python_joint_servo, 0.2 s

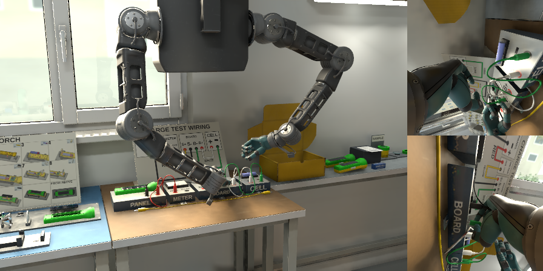R joints 17 9 -104 67 -62 58 -10, -61 120 60, -40 83 -39, -91 -34 23, 0, tips 13 37 105, 18 57 109, 7 46 63, -10 44 56. L joints 3 75 -93 115 -69 43 -28, -70 198 148, -5 -85 -52, 100 -5 -1, 13, tips 17 -27 106, 17 -67 108, 6 -44 74, -10 -40 66. Torso joints 531. Base. Camera 1320 -422 543, -93 30 -19, 31 95 -2
right.servo_j([0.293, 0.160, -1.822, 1.168, -1.083, 1.008, -0.173])
right.gripper.move(0.000)
right.move_thumb(0.013, 0.037, 0.105)
right.move_index(0.018, 0.057, 0.109)
right.move_middle(0.007, 0.046, 0.063)
right.move_ring(-0.010, 0.044, 0.056)
left.servo_j([0.055, 1.306, -1.622, 2.004, -1.200, 0.746, -0.493])
left.gripper.move(0.013)
left.move_thumb(0.017, -0.027, 0.106)
left.move_index(0.017, -0.067, 0.108)
left.move_middle(0.006, -0.044, 0.074)
left.move_ring(-0.010, -0.040, 0.066)
torso.move(0.531)
base.move(0.000, 0.000, 0.000)

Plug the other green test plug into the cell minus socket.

right.servo_j([0.293, 0.165, -1.838, 1.184, -1.122, 0.959, -0.175])
right.move_thumb(0.020, 0.056, 0.093)
right.move_index(0.023, 0.037, 0.095)
right.move_middle(0.006, 0.046, 0.063)
left.servo_j([0.054, 1.310, -1.622, 2.007, -1.201, 0.745, -0.493])
left.move_index(0.018, -0.067, 0.108)
left.move_ring(-0.010, -0.040, 0.065)
torso.move(0.530)
